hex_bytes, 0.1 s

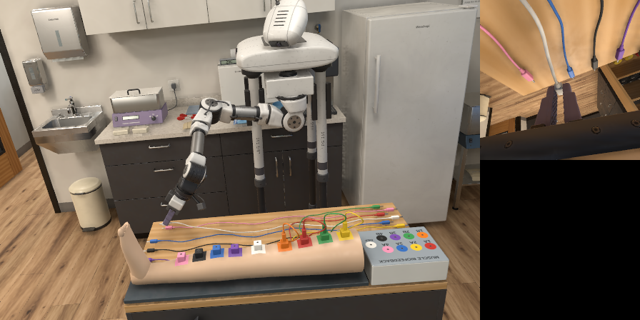R -343 777 1216, -57 82 -3, -11 -11 -99, 11. Base. Camera 1712, -4 42 91, 100 9 0

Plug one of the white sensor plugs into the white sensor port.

82683E6A87F58BB8EEFFF800800800
